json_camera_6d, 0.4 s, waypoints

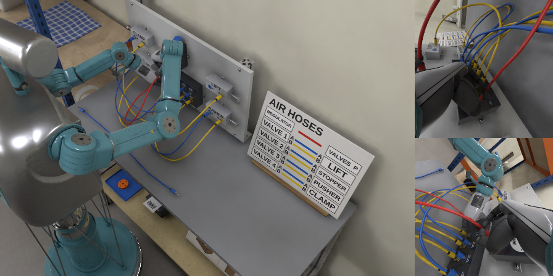R -169 -264 1621, 17 49 86, -66 -60 46, 0, tips 17 36 107, 19 53 109, 7 46 62. L -215 -245 1768, 32 14 94, -77 -54 35, 6, tips 18 -32 106, 18 -62 108, 7 -44 74. Base. Camera 1337, 0 -64 -77
{"right": {"position": [-0.169, -0.264, 1.621], "rotation": [-0.737, 0.639, -0.219, -0.655, -0.597, 0.463], "gripper": 0.000, "thumb": [0.017, 0.036, 0.107], "index": [0.019, 0.053, 0.109], "middle": [0.007, 0.046, 0.062]}, "left": {"position": [-0.215, -0.245, 1.768], "rotation": [-0.558, 0.827, 0.065, -0.765, -0.543, 0.346], "gripper": 0.006, "thumb": [0.018, -0.032, 0.106], "index": [0.018, -0.062, 0.108], "middle": [0.007, -0.044, 0.074]}, "base": [0.000, 0.000, 0.000]}

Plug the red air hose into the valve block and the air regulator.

{"right": {"position": [-0.169, -0.264, 1.621], "rotation": [-0.737, 0.639, -0.219, -0.655, -0.597, 0.464], "gripper": 0.000, "thumb": [0.019, 0.042, 0.104], "index": [0.020, 0.047, 0.106], "middle": [0.007, 0.046, 0.062]}, "left": {"position": [-0.249, -0.186, 1.631], "rotation": [-0.726, 0.680, -0.105, -0.686, -0.704, 0.184], "gripper": 0.007, "thumb": [0.017, -0.031, 0.106], "index": [0.017, -0.062, 0.108], "middle": [0.007, -0.044, 0.074]}, "base": [0.000, 0.000, 0.000]}
